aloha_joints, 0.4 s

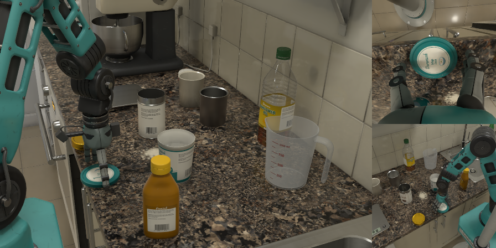R joints -42 22 135 0 23 -48, 266 221 23, 0 0 -100, 0 100 0, 106, tips 0 -64 122, 19 63 123, 0 63 123, -19 63 123. Camera 109 -703 611, 34 82 -45, 93 -37 2
[-0.732, 0.378, 2.361, 0.000, 0.405, -0.838, 1.00, 0.000, -0.064, 0.122, 0.019, 0.063, 0.123, 0.000, 0.063, 0.123, -0.019, 0.063, 0.123]

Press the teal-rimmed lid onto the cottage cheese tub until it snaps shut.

[-0.732, 0.404, 2.370, 0.000, 0.368, -0.838, 1.00, 0.000, -0.064, 0.122, 0.019, 0.062, 0.123, 0.000, 0.062, 0.123, -0.019, 0.062, 0.123]
